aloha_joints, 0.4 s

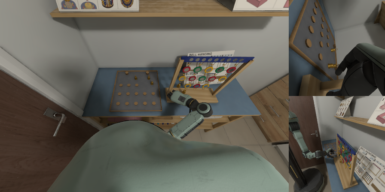R joints 74 12 109 67 -102 -104, 408 -373 901, 61 -25 -75, 63 73 27, 28, tips 19 23 148, 20 88 150, 8 52 89, -13 48 80. Torso joints 583. Base. Camera 96 -23 1550, 51 -18 -84, -33 -94 0
[1.292, 0.210, 1.904, 1.175, -1.788, -1.807, 0.24, 0.019, 0.023, 0.148, 0.020, 0.088, 0.150, 0.008, 0.052, 0.089, -0.013, 0.048, 0.080, 0.583, 0.000, 0.000, 0.000]

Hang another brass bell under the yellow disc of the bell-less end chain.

[1.154, 0.115, 2.083, 1.035, -1.647, -1.400, 0.24, 0.019, 0.023, 0.149, 0.020, 0.088, 0.150, 0.007, 0.052, 0.089, -0.013, 0.048, 0.079, 0.583, 0.000, 0.000, 0.000]
